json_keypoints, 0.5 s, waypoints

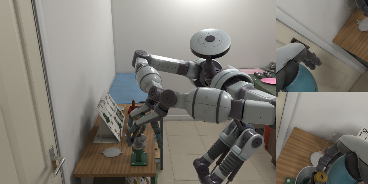R 630 164 1007, -1 2 -100, 91 -42 -1, 22, tips 22 36 153, 34 79 154, 9 80 154. L 633 431 1078, 10 25 -96, -91 42 1, 119, tips 22 13 151, 30 -130 153, 6 -130 155. Base. Camera 791 1395 1683, -13 -93 -33, -99 15 -3
{"right": {"points": [630.2, 161.5, 1126.6, 610.2, 172.7, 1006.9, 648.8, 154.9, 1006.3], "thumb": [22.1, 36.3, 152.8], "index": [33.8, 78.7, 154.2], "middle": [9.3, 79.6, 154.1]}, "left": {"points": [621.3, 400.9, 1193.5, 570.4, 459.9, 1078.9, 696.5, 401.6, 1077.0], "thumb": [21.8, 13.3, 151.5], "index": [30.1, -130.1, 153.4], "middle": [5.7, -130.4, 154.6]}, "base": [0.0, 0.0, 0.000]}

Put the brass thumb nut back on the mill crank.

{"right": {"points": [630.6, 163.4, 1126.8, 607.1, 171.1, 1006.9, 652.5, 154.9, 1006.7], "thumb": [21.5, 32.8, 153.0], "index": [34.1, 82.4, 154.5], "middle": [9.5, 83.4, 154.6]}, "left": {"points": [620.9, 400.8, 1194.0, 570.5, 459.4, 1079.1, 696.0, 401.3, 1077.6], "thumb": [21.8, 13.4, 151.4], "index": [30.0, -130.2, 153.5], "middle": [5.8, -129.9, 154.5]}}
